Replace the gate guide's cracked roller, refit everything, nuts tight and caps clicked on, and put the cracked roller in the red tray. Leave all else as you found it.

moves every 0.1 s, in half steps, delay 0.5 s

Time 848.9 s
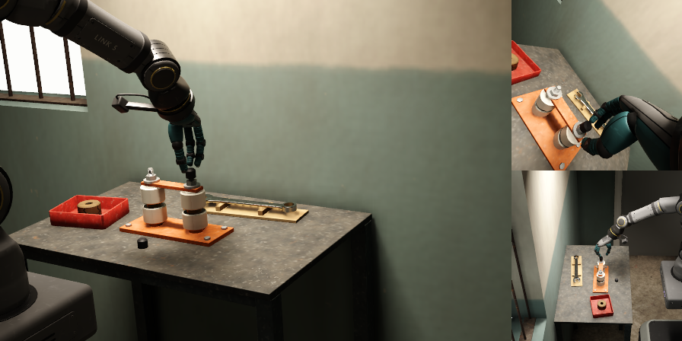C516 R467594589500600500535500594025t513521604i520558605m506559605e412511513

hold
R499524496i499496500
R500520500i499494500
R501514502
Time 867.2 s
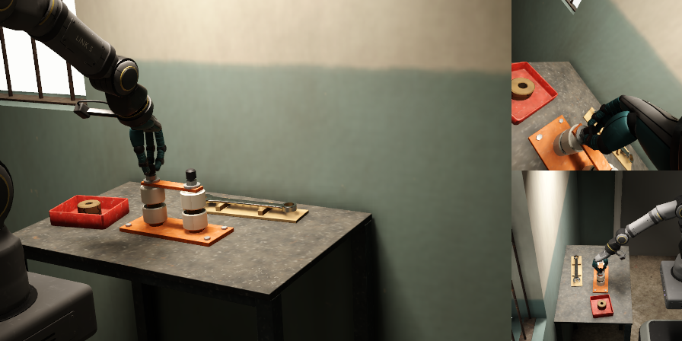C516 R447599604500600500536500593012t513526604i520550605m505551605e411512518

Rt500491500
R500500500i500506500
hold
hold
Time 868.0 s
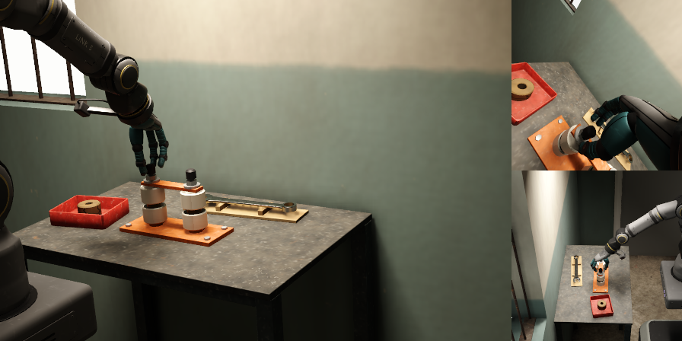C516 R447598604500600500536500593039t513514605i520565605m505565606e410512518

R502496499
R502490499
R504480499
R509470498
R524464492
R543462484
R565464474
R584468466
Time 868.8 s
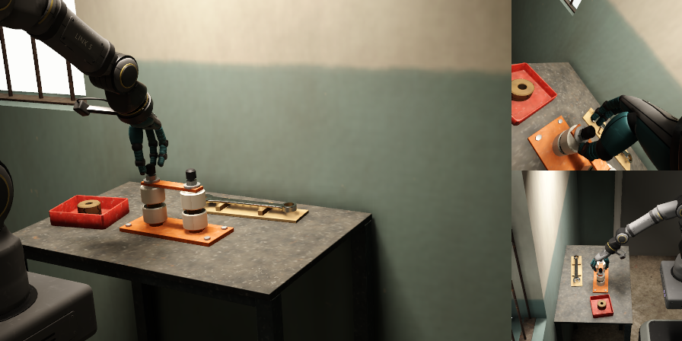C516 R447597604500600500536500593040t513513605i520565605m505565606e410512517

R596472462
R602474460
R600474461
R599476462
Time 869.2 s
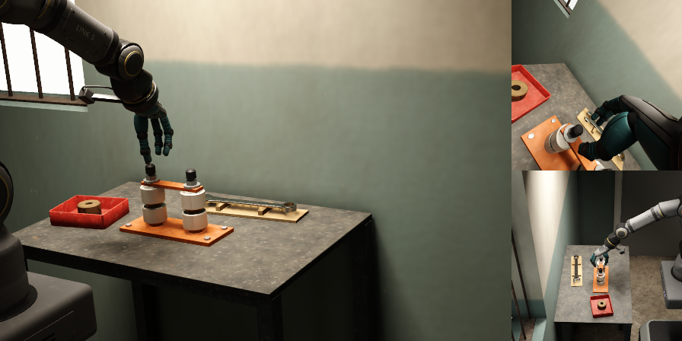C516 R452592603500600500536500593040t513513605i520565605m505565606e410511516

R585480467
R567484476
R543490484
R521494492
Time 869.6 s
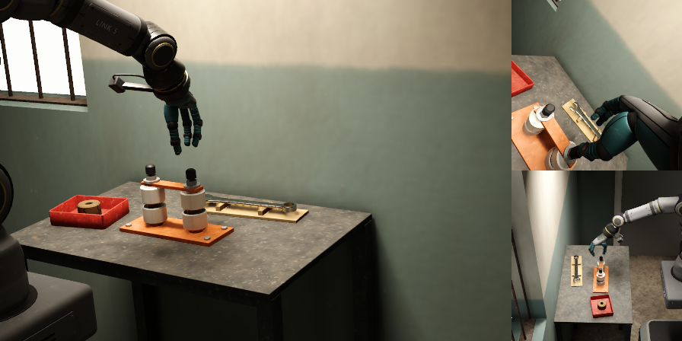C516 R467587597500600500536500593040t513513605i520565605m505565606e413512515

hold
hold
hold
hold
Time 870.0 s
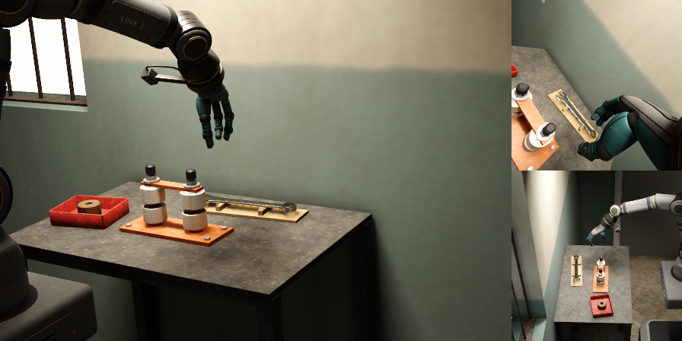C516 R480584592500600500536500593040t513513605i520565605m505565606e417513517

hold
hold
hold
hold
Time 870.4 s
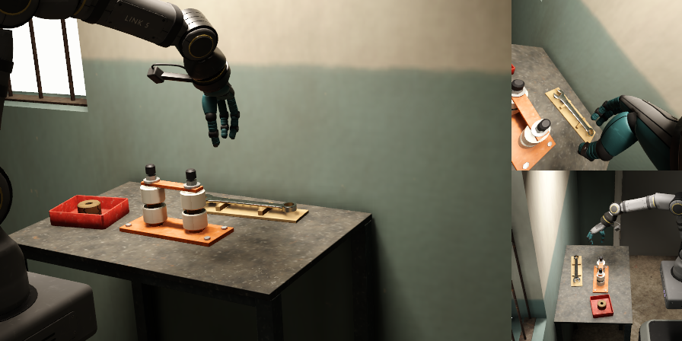C516 R482584591500600500536500593040t513513605i520565605m505565606e418513517

hold
hold
hold
hold
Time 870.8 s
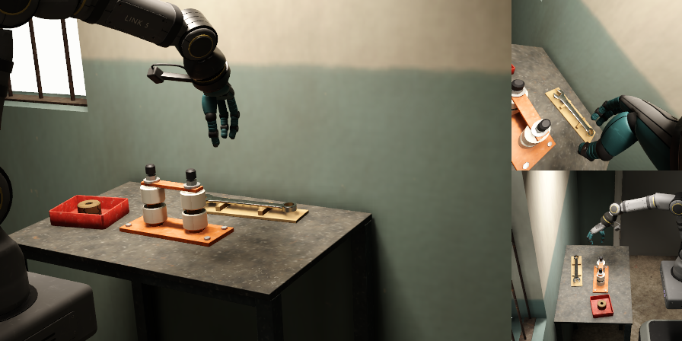C516 R482584591500600500536500593040t513513605i520565605m505565606e418513517

hold
hold
hold
hold
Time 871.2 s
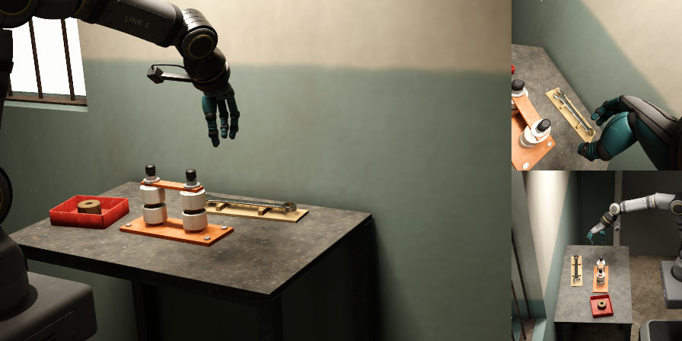C516 R482584591500600500536500593040t513513605i520565605m505565606e418513517

done
